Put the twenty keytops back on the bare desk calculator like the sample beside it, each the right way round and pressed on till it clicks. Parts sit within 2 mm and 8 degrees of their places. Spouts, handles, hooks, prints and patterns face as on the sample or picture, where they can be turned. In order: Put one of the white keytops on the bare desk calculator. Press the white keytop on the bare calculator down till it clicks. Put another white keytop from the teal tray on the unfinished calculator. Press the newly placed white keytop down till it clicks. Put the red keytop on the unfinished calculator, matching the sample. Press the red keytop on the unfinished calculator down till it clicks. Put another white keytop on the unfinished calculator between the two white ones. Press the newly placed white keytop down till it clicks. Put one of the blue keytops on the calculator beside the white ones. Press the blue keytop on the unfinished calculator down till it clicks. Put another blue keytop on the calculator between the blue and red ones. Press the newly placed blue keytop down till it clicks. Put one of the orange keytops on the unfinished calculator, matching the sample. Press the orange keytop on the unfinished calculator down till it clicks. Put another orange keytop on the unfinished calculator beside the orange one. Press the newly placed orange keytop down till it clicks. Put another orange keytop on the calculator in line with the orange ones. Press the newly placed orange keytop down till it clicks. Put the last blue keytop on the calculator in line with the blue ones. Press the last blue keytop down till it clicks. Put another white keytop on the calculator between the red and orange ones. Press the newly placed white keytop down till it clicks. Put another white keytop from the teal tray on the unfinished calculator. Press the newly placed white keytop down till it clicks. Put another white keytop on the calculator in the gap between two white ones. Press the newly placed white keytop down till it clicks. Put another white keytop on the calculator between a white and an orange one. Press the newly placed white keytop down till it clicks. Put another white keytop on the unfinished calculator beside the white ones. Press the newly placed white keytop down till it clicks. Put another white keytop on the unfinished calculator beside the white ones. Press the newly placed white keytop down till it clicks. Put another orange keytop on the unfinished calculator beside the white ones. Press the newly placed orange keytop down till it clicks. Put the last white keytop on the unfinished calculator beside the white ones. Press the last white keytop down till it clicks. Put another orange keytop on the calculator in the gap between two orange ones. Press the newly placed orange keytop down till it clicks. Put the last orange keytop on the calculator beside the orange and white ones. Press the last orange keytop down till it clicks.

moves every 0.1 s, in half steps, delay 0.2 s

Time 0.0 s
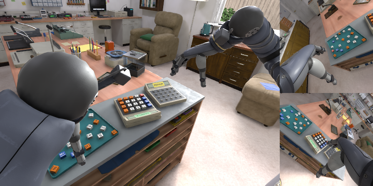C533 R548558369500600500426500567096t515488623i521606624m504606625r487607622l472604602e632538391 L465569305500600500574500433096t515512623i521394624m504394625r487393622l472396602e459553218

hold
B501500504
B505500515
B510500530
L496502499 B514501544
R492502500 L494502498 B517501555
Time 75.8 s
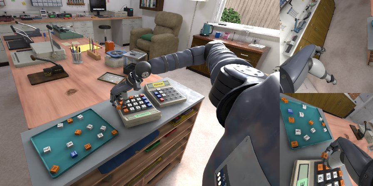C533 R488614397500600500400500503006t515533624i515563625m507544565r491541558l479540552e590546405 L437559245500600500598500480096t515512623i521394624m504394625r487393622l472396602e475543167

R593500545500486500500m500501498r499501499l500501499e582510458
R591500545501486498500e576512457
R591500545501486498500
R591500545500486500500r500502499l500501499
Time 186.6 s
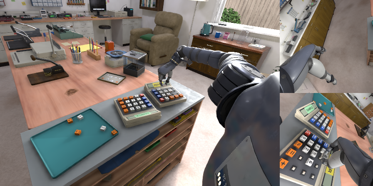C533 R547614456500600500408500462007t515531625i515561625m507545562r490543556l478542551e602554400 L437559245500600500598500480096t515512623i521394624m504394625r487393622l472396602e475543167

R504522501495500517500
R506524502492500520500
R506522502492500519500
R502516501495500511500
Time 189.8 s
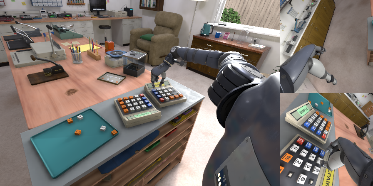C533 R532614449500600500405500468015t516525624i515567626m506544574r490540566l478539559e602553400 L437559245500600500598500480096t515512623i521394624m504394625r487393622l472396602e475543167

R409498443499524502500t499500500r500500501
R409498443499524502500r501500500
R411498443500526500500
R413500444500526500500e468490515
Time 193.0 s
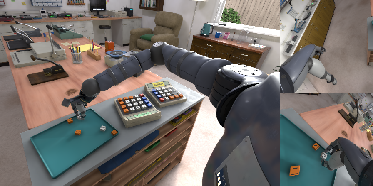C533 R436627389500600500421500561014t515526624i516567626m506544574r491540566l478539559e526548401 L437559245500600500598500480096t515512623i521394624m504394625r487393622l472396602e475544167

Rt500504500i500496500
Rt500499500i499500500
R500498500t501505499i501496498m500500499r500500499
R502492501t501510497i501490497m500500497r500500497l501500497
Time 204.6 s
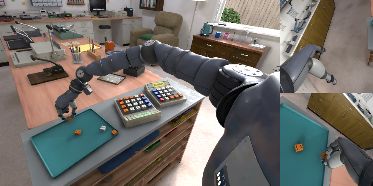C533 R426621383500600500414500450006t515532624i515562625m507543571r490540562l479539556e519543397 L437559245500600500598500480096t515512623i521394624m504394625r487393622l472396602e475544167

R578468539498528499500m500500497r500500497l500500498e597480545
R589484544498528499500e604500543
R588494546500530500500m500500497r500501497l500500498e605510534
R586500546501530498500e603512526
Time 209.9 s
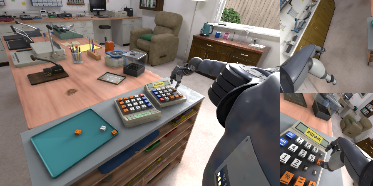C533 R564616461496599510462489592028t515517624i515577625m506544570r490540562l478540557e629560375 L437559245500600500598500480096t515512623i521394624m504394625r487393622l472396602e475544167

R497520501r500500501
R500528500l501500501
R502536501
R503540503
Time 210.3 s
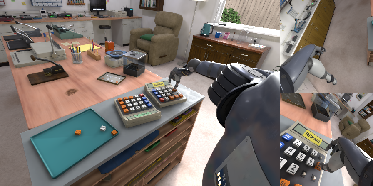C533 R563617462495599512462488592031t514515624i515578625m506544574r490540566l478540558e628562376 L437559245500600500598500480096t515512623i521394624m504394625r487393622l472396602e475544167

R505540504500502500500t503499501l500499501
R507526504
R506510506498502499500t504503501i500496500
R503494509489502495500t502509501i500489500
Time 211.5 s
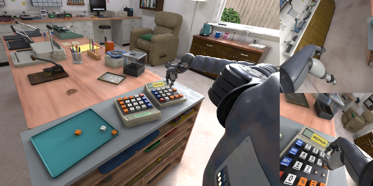C533 R550614450500600500472500596014t515526624i516567625m506544574r490540566l479539560e624558381 L437559245500600500598500480096t515512623i521394624m504394625r487393622l472396602e475544167

R424500428500514500500t500498501i500503501m500500501r500500501l501500500e462506536
R424500428500516500500i500501500
R424500428498516499500i499502501
R424500428498514499500
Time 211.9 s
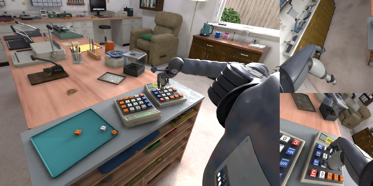C533 R533614434500600501483499599013t515527624i516567625m506543574r490540566l479539559e616559389 L437559245500600500598500480096t515512623i521394624m504394625r487393622l472396602e475544167

R424500428500514500500
R423500430500514500500
R423500430498514499500
R425500431497514501500
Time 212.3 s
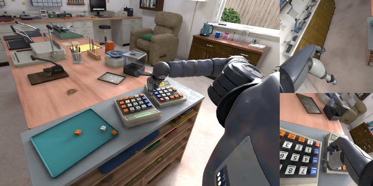C533 R519614421500600501493499600014t515526624i515568626m506543574r490540566l479539559e598554401 L437559245500600500598500480096t515512623i521394624m504394625r487393622l472396602e475544167

R424500428499516502500
R424500426500516500500
R424500428498514499500e359464511
R424500428498514499500e367476497
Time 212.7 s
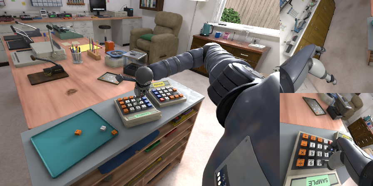C533 R502614405500600501504499600014t515526624i515568626m506543574r490540566l479539559e569543410 L437559245500600500598500480096t515512623i521394624m504394625r487393622l472396602e475544167

R424502428498514499500e365482481
R424502428499514502500e371484471
R424504428499514502500e382492463
R424508428500514500500e384490454
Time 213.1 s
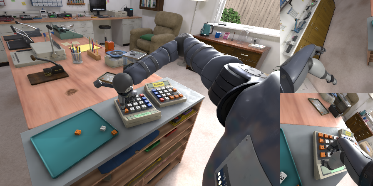C533 R486614390500600500515500599014t515526624i515568626m506543574r490540566l479539559e540539406 L437560245500600500598500480096t515512623i521394624m504394625r487393622l472396602e475544167

R427514431500514500500e394496449
R445516447500512500500e425502458
R468516469498510499500e454504471
R485508487e481506488
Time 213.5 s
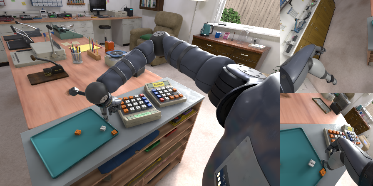C533 R469617374500600501526499596014t515526624i515568626m506543574r490540566l479539559e518539396 L436560245500600500598500480096t515512623i521394624m504394625r487393622l472396602e475544167

R497502497e495502496
hold
hold
hold
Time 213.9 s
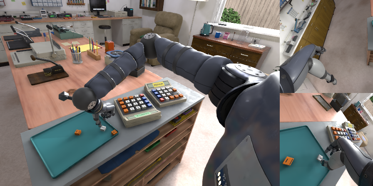C533 R467618372500600500529500596014t515526624i515568626m506543574r490540566l479539559e515539394 L437559245500600500598500480096t515512623i521394624m504394625r487393622l472396602e475544167

hold
R500512500
R500526500
R500536500
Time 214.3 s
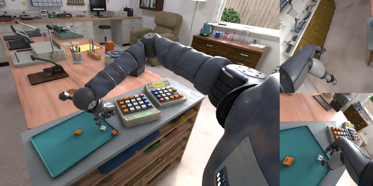C533 R467618372500600500528500596014t515526624i515568626m506543574r490540566l479539559e515539394 L437559245500600500598500480096t515512623i521394624m504394625r487393622l472396602e475544167

R500536500
R502528501
R502518501t500505500i500495500
R501510498t500506500i500494500
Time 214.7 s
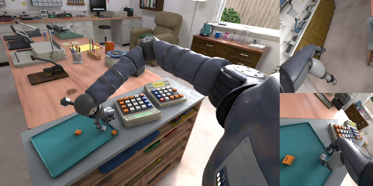C533 R467626372501600500528500596014t515526624i515568626m506543574r490540566l479539559e514543393 L437559245500600500598500480096t515512623i521394624m504394625r487393622l472396602e475544167

R501506498i501494500
R500502500t500505500i501493500
R500500500t500504499i501494498m500500499r500500499
R500498500t501510497i502489496m500500497r500500497l500500498
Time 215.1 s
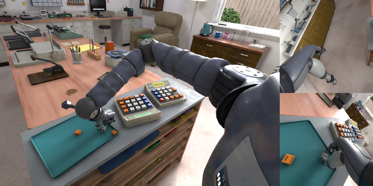C533 R467628372500600500528500596008t515531625i515563626m506543574r490540566l479539559e514544393 L437559245500600500598500480096t515512623i521394624m504394625r487393622l472396602e475544167

R500492500500498500500t501515495i502485494l500500497
R500478500502488501500m500500497r500500497
R502466501502478501500t502516495m500500497r500500497l501500497
R508456509500470500500t502515495m500500497r500500497
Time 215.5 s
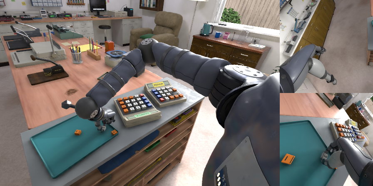C533 R467626372500600500527500596006t515531624i515561625m506544572r490540564l479539557e515543394 L437559245500600500598500480096t515512623i521394624m504394625r487393622l472396602e475544167

R519450520498464499500m500500497r500500497l501501498e551466530
R534458538500462500500m500500497r500500497l500500498e577470543
R551470551500462500500e600486548
R558484556500460500500m500500497r500501497l500500498e621500550
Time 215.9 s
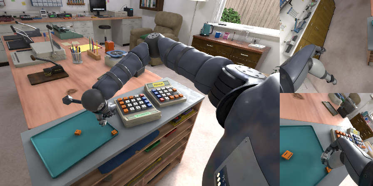C533 R471616377500600500500500600006t515531624i515562625m506544568r490540560l479540554e526537400 L437559245500600500598500480096t515512623i521394624m504394625r487393622l472396602e475544167

R558494556500460500500e631520543
R558500556500462500500m500500497e641534533
R561502554500462500500r500501499l500501499e647540518
R561498554502460501500
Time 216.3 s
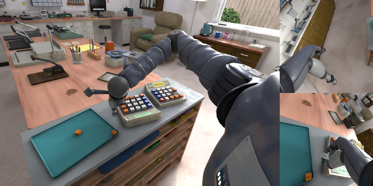C533 R482614387500600500474500597006t515532624i515562625m507544565r490540558l479540552e553540409 L437559245500600500598500480096t515512623i521394624m504394625r487393622l472396602e475544167

R561500552502460501500m500501499r499501499l500501499
R561500552500462500500
R563500553498462499500
R563500553500460500500r500502499l500501500
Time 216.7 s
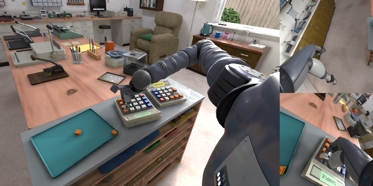C533 R496614400500600500444500583007t515532624i515562625m507545563r490541557l478541551e585548407 L437559245500600500598500480096t515512623i521394624m504394625r487393622l472396602e475544167

R564500551500460500500
R564500549500460500500
R563500547500460500500
R563500547500460500500
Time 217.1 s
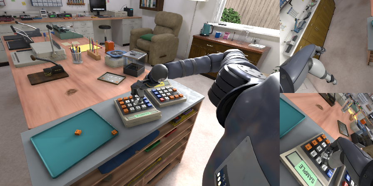C533 R510614411500600499422500563007t515532624i515562625m507545563r490543556l478542551e609551396 L437559245500600500598500480096t515512623i521394624m504394625r487393622l472396602e475544167

R565500547500460500500
R565500547502460501500
R566500545502460501500e532490472
R566500543500460500500e527514475
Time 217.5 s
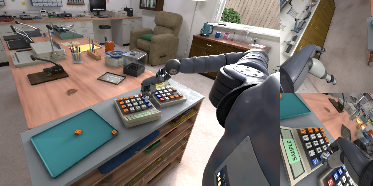C533 R523614420500600499409500541007t515532624i515562625m507545563r490543556l478542551e620544388 L437559245500600500598500480096t515512623i521394624m504394625r487393622l472396602e475544167

R564500543500460500500e516532482
R565500541500460500500
R567500540500460500500
R567502540501458498500
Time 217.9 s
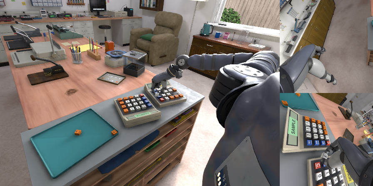C533 R537614430500600500401500513007t515532624i515562625m507545563r490543556l478542551e624550383 L437559245500600500598500480096t515512623i521394624m504394625r487393622l472396602e475544167

R567500540501458498500
R567500540500460500500
R566500537500462500500
R551500526500466500500
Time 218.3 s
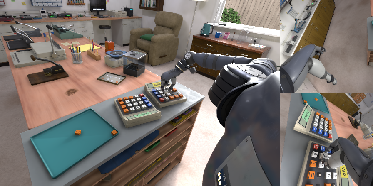C533 R554614439500600500402499480007t515532624i515562625m507545563r490543556l478542551e622554385 L437559245500600500598500480096t515512623i521394624m504394625r487393622l472396602e475544167

R529500515500472500500
R513500506501484498500
hold
hold
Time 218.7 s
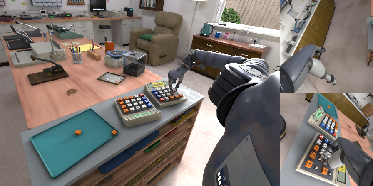C533 R561614443499600500408499461007t515532624i515562625m507545563r490543556l478542551e618555388 L437559245500600500598500480096t515512623i521394624m504394625r487393622l472396602e475544167

hold
R504512501498502508500
R506524502493502517500
R508526502492502520500
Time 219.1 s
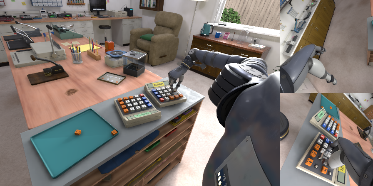C533 R561614443499600500408499461007t515532624i515562625m507545563r490543556l478542551e618555388 L437559245500600500598500480096t515512623i521394624m504394625r487393622l472396602e475544167

R506520502492500519500
R502516501496500511500
R500512500499500504500t501511497i502489497
R500508500t500504499i500496499
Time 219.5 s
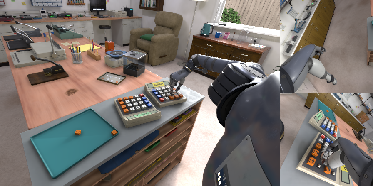C533 R562619444486599494409484462007t515532624i515562625m507545563r490543556l478542551e617561388 L437559245500600500598500480096t515512623i521394624m504394625r487393622l472396602e475544167

R500504500t500499500i500501500
R502500501t500498500i500502500
R502496501t500497500i500503500
R500488500501500496500t500497500i500503500
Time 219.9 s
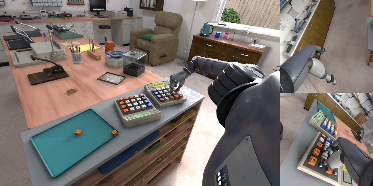C533 R562621444485599494409484462010t515530624i515564626m507545563r490543556l478542551e616561388 L437559245500600500598500480096t515512623i521394624m504394625r487393622l472396602e475544167

R496480499502500492500
R487480496502500492500m500499503r500498502l500499502
R476484495t500497500i500503500m500499507r500499504l501498503
R469490491t500489500i500511500m500497505r500498507l501498505
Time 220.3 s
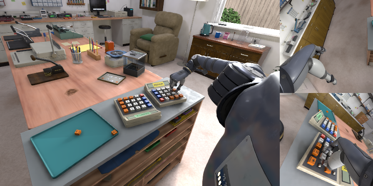C533 R562618444488599495408487462013t515527624i515566626m507545563r490543556l478542551e617559388 L437559245500600500598500480096t515512623i521394624m504394625r487393622l472396602e475544167

R468494488t500489500i500511500m500500506l500499503
R474498490t500491500m500500505r500500504l500500502
R481502492r500500502l500500502
R491512495r500500502
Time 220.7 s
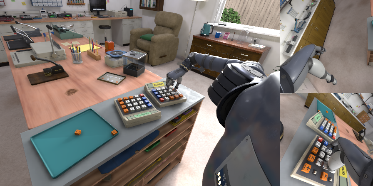C533 R555616442489599495408488462027t515518624i515577626m507543570r490541563l478540556e617558388 L437559245500600500598500480096t515512623i521394624m504394625r487393622l472396602e475544167

R496522499m500500501
R500528500r500500502l500500502
R502536501r500499501
R501540503r500499501
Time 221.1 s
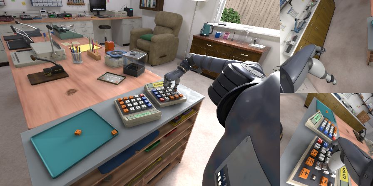C533 R553618441489599496408489462031t515515624i515578626m507543574r490541565l478539558e616559389 L437559244500600500598500480096t515512623i521394624m504394625r487393622l472396602e475544167

Rl501500501
R503526503497500503500t500502501
R504510501497500503500t500504501i500495500
R502494501502500494500t500511501i500489500
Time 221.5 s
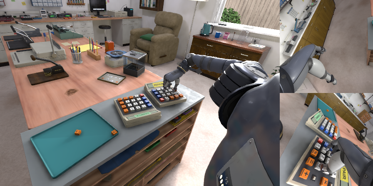C533 R553618441491600497408491462032t515514623i515578626m507543574r490540566l478539559e616558389 L437560244500600501598500480096t515512623i521394624m504394625r487393622l472396602e475544167

R496480499507500485500t500511501i500494500
R484474491506494487500t500505500i500494500
R473480479502488494500t500504500
R450492466500484500500t500503499i500494499
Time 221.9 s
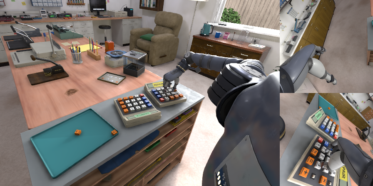C533 R552615440500600500408500460017t515524625i515570626m507543574r490540566l479539560e616555389 L437559245500600500598500480096t515512623i521394624m504394625r487393622l472396602e475544167

R431498453499480502500t500502500i500498500
R420500446499478502500
R417500443500480500500
R417498443500480500500
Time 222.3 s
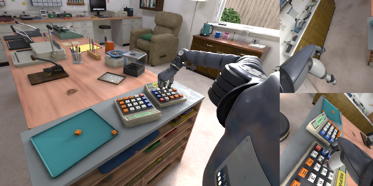C533 R539614431500600500415500448014t515526624i515567626m507543574r490540566l479539560e613553393 L437559245500600500598500480096t515512623i521394624m504394625r487393622l472396602e475544167

R419500444500480500500
R418500446499480502500
R418500446499478502500
R418500446500478500500
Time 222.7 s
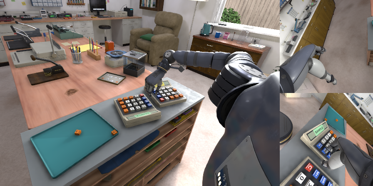C533 R523614420500600501422501437014t515526625i515567626m507543574r490540566l479539560e604551399 L437559245500600500598500480096t515512623i521394624m504394625r487393622l472396602e475544167

R418500446500480500500
R419500444500480500500
R419500444499480502500
R418500446499480502500
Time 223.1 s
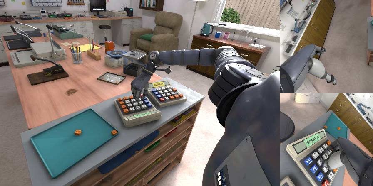C533 R505614409501600501434501425014t515526625i515567626m507543574r490540566l479539560e589548406 L437559245500600500598500480096t515512623i521394624m504394625r487393622l472396602e475544167

R418500446500478500500
R418500446500478500500
R418500446499480502500
R418498446499480502500e402482499
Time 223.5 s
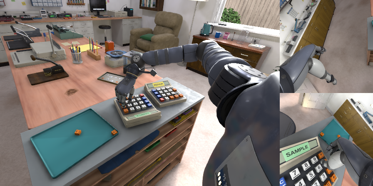C533 R485614395501600500448501414014t515526625i515567626m507543574r490540566l479539560e569544410 L437559245500600500598500480096t515512623i521394624m504394625r487393622l472396602e475544167

R421500444500480500500e398482492
R419500444500480500500e398484485
R418500446500480500500
R418502446499478502500
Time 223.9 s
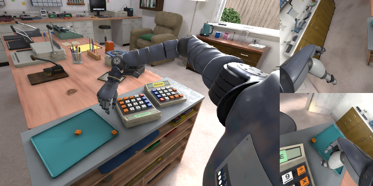C533 R468614383501600500462500408014t515526625i515567626m507543574r490540566l479539560e547540408 L437560245500600500598500480096t515512623i521394624m504394625r487393622l472396602e475544167

R418506446499478502500
R418510446500480500500
R422514447500480500500
R443516460499482502500
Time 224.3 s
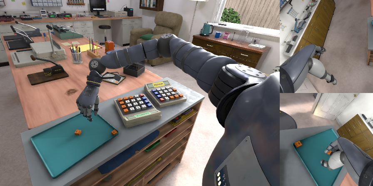C533 R450615371501600500477500403014t515526625i515567626m507543574r490540566l479539560e525542400 L437559245500600500598500480096t515512623i521394624m504394625r487393622l472396602e475544167

R466516475499486502500e453508469
R486510490e476498484
Re494498494
R500498500502500501500
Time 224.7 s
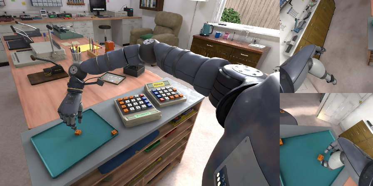C533 R441619365500600500487500401014t515526625i515567626m507543574r490540566l479539560e514544393 L436559245500600500598500480096t515512623i521394624m504394625r487393622l472396602e475544167

hold
hold
R499512502
R499526502
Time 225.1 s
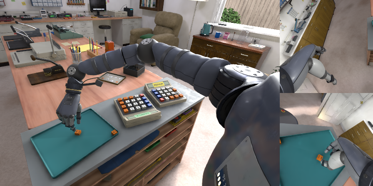C533 R441618365500600500487500401014t515526625i515567626m507543574r490540566l479539560e513544393 L437559245500600500598500480096t515512623i521394624m504394625r487393622l472396602e475544167

R500536500
R500536500
R500528500
R500518500t500504500i500494500
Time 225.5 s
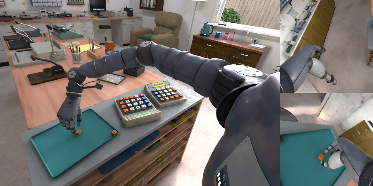C533 R441624365500600500487500401014t515526625i515567626m507543574r490540566l479539560e512548392 L437559245500600500598500480096t515512623i521394624m504394625r487393622l472396602e475544167

R500510500t500505500
Rt500505500i500493500
R500502500t500505500i501493500
R500500500t500505499i501493498
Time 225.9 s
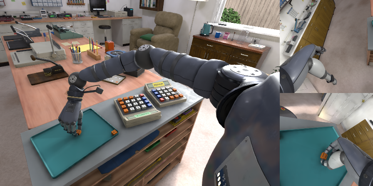C533 R440628365500600500487500401009t515529625i515563626m507543574r490540566l479539560e512549392 L437559245500600500598500480096t515512623i521394624m504394625r487393622l472396602e475544167

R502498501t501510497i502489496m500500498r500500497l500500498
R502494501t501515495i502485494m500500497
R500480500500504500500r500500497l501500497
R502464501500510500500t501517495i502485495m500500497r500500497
